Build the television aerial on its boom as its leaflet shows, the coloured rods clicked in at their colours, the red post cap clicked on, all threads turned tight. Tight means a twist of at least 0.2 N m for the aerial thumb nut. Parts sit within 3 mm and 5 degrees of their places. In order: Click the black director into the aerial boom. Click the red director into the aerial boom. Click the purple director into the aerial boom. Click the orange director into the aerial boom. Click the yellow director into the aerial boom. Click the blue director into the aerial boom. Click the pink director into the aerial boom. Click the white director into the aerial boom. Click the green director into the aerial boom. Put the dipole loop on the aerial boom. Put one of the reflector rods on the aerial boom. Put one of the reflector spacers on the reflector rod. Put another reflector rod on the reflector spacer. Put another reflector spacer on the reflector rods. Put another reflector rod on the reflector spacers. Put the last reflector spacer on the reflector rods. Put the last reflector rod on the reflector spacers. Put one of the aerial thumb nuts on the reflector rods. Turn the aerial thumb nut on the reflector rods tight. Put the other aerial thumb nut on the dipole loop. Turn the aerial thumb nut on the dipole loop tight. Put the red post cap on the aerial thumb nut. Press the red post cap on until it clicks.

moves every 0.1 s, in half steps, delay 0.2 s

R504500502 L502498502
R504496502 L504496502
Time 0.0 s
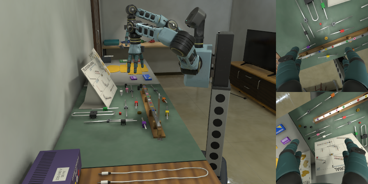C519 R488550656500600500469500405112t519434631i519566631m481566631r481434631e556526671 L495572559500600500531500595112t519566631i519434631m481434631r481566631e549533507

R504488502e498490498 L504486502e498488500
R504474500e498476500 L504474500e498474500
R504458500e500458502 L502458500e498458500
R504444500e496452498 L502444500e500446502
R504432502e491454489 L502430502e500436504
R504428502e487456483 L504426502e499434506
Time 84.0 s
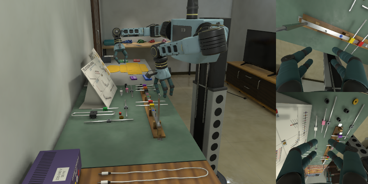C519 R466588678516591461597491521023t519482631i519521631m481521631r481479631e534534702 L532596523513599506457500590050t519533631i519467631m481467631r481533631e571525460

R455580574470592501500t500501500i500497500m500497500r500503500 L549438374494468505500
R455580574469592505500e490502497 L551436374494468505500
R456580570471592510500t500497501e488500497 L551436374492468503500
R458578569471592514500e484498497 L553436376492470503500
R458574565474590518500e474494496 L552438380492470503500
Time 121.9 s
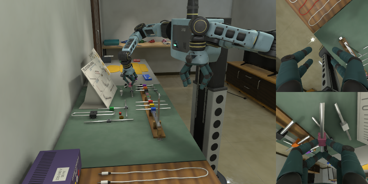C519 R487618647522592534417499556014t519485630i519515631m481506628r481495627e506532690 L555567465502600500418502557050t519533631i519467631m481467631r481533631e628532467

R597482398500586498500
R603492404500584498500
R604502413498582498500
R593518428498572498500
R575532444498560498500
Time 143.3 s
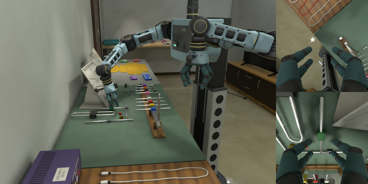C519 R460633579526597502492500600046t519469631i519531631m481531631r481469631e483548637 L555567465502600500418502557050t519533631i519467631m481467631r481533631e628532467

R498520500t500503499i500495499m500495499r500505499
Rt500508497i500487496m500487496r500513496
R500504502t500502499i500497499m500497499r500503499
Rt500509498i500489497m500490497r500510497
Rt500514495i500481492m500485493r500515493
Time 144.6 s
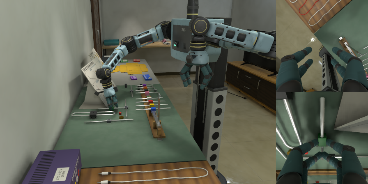C519 R460638578524597502495500600014t519486630i519516630m481505627r481494627e484550635 L555567465502600500418502557050t519533631i519467631m481467631r481533631e628532467

R520432506
R547418514
R578416523
R605428535e499456578
R622444547500498498500e507462583
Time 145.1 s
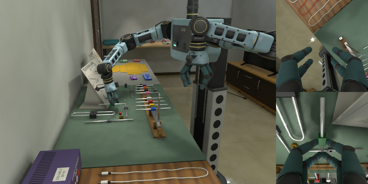C519 R462629578523597502495500600014t519486630i519516631m481505627r481494627e483545640 L555567465502600500418502557050t519533631i519467631m481467631r481533631e628532467

R632458557e513470581
R635470566
R635476570500498496500
R636482574
R634488572500496498500
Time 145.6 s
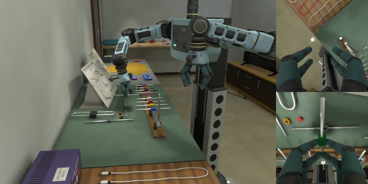C519 R484618586523597502494500600014t519486630i519516631m481505627r481494627e484538656 L555567465502600500418502557050t519533631i519467631m481467631r481533631e628532467

R633496566
R620510554
R601522541500498496500
R568530526
R539530513
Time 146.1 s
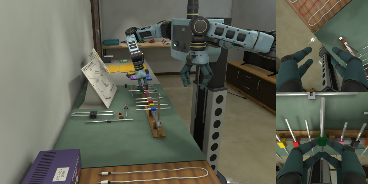C519 R510616599523597502492500600014t519486630i519516631m481505627r481494627e490538670 L555567465502600500418502557050t519533631i519467631m481467631r481533631e628532467

R518522506
hold
hold
hold
hold
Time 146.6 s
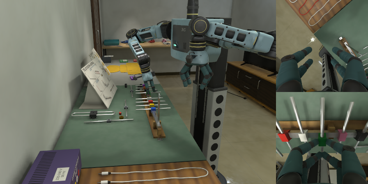C519 R518621602524597502492500600014t519486630i519516631m481505627r481494627e491541671 L555567465502600500418502557050t519533631i519467631m481467631r481533631e627532467

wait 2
R500502504500498502500e496494496
R499506506
R499510506502498502500
R502514504
R502516502
R502516502
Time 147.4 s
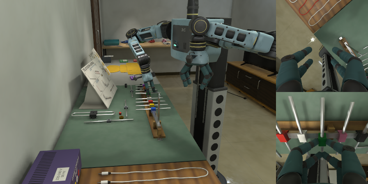C519 R518622602524597503491499600014t519486630i519516631m481505627r481494627e491541671 L555567465502600500418502557050t519533631i519467631m481467631r481533631e627532467

R500516502
R500516502
R502512502
R502508502
hold
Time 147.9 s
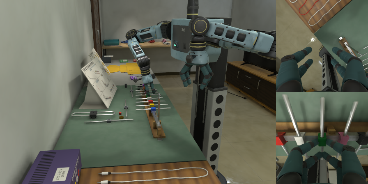C519 R518625603523597503490499600014t519486630i519516631m481505627r481494627e491542670 L555567465502600500418502557050t519533631i519467631m481467631r481533631e627532467

R502504502
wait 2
R500502502t500508497i500487495m500493497r500507497
R500500502t500499500i500500501m500499500r500499500
Rt500498500i500502500m500502500r500498500
R502498502t500496500i500504500m500504500r500496500
R502492504t500495500i500505499m500509501r500492501
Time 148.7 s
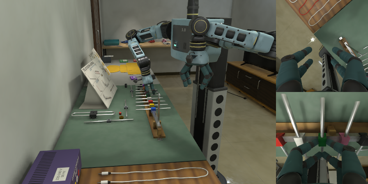C519 R518626603523597503490499600015t519485630i519517631m481506628r481494627e491542669 L555567465502600500418502557050t519533631i519467631m481467631r481533631e627532467

R502484504t500495500i500505499m500511502r500490502
R500478504i500502500m500510502r500490502
R500476502m500507502r500493502
R500482502m500505502r500495502
hold
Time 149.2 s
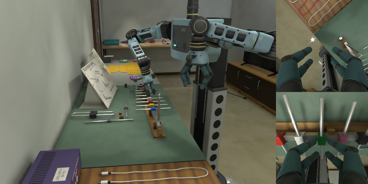C519 R518624603523597503491499600028t519479631i519522630m481517629r481483629e491542670 L555567465502600500418502557050t519533631i519467631m481467631r481533631e627532467

Rt500500501
R502498502
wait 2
Rt500506500i500496500m500495500r500505500
R502502502
Rt500506499i500496500m500495500r500505500
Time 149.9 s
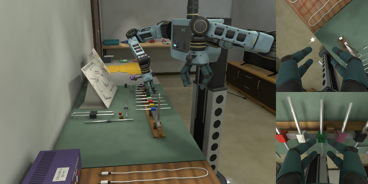C519 R518622603523597503491499600028t519478631i519522631m481521631r481479631e491541671 L555567465502600500418502557050t519533631i519467631m481467631r481533631e627532467

R502504502t500506500i500496501m500495500r500505500
Rt500505500i500496500m500495500r500505500
R500504502t500505500i500495500m500495500r500505500
R502508502t500506500i500495500m500495500r500505500
R502514502t500505500i500495500m500495500r500505500
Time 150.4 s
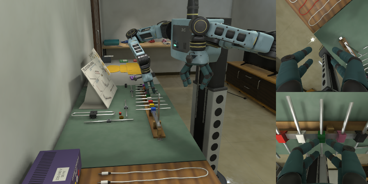C519 R518623603524597503491499600013t519487631i519516631m481514631r481486631e491541671 L555567465502600500418502557050t519533631i519467631m481467631r481533631e627532467

R502518502t499500500i500495500m500495500r500505500
R502524504500500500500t500499500i500495500m500495500r500505500
Ri500495500m500496500r500505500
Ri500495500
hold
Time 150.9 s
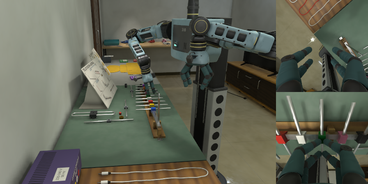C519 R518624603523597503490499600004t518491631i519511631m481507631r481493631e491541670 L555567465502600500418502557050t519533631i519467631m481467631r481533631e627532467

Ri500495500m500497499
hold
Ri500499499
Rt500502499i500495498m500493497r500507497
R502512504t500492502i500505501m500504500r500495500
R500500504t500474503i500524503m500526502r500473502
R492482503t500462502i500537501m500540500r500459500
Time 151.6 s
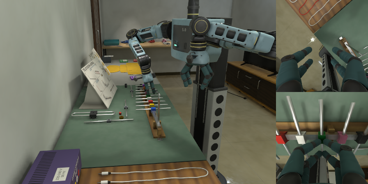C519 R518624603522598503490499600004t518491630i519511631m481507632r481494632e491542671 L555567465502600500418502557050t519533631i519467631m481467631r481533631e627532467

R478466498500500500500t500459500i500534499m500536498r500464498
R447462491500500504500t500479498i500521498
R415474485499502508500t500493499r500490498
R387490478497502508500t501500500m500504499e487478483
R368502475497502510500t500501500
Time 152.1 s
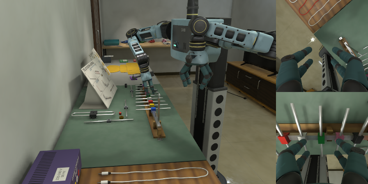C519 R515620603522597503491499600078t518451631i519546632m481545632r481455632e491540672 L555567465502600500418502557050t519533631i519467631m481467631r481533631e627533467

R358512472497502510500
R356516472499502512500
R358522472499502512500
R362524472499502514500
R376530475497502512500
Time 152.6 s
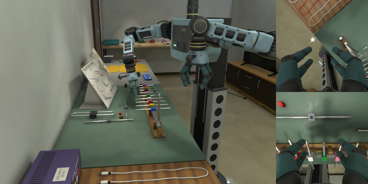C519 R490621598517599502492499600082t518451631i519549631m481549631r481451631e488537667 L555567465502600500418502557050t519533631i519467631m481467631r481533631e627532467

R395532479497502512500
R427532488
R454528494499500508500
R478520498
hold
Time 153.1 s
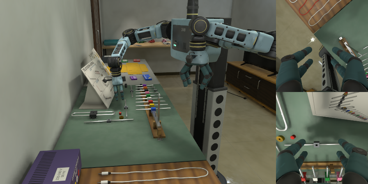C519 R466626593511599501493500600082t518451631i519549631m481549631r481451631e485540658 L555567465502600500418502557050t519533631i519467631m481467631r481533631e628532467

hold
hold
hold
B501501500
B505507500
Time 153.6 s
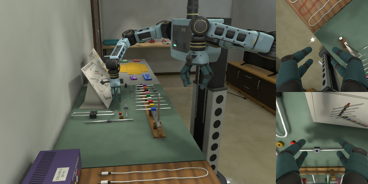C519 R463629593509600501493499600082t518451631i519549631m481549631r481451631e485541656 L555567465502600500418502557050t519533631i519467631m481467631r481533631e628532467

B514519499
B524532499
B530541498
B532544498
B530541498
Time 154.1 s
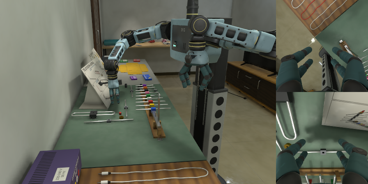C519 R461629583508600500493500600082t518451631i519549631m481549631r481451631e482541648 L552566455502600499418502557050t519533631i519467631m481467631r481533631e625532459

B525533499
B515521500
hold
hold
hold
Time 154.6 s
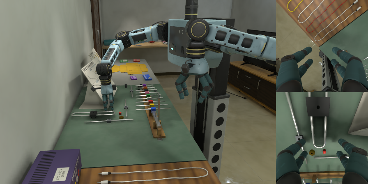C519 R455629561509600502494499600082t518451631i519549631m481549631r481451631e477541626 L545568432502600500418502557050t519533631i519467631m481467631r481533631e618532436

hold
hold
hold
hold
hold
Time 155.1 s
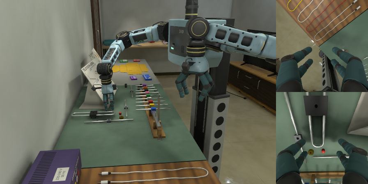C519 R455629562509600501494499600082t518451631i519549631m481549631r481451631e477541626 L545567434502600500418502557050t519533631i519467631m481467631r481533631e618532436

hold
hold
hold
hold
hold
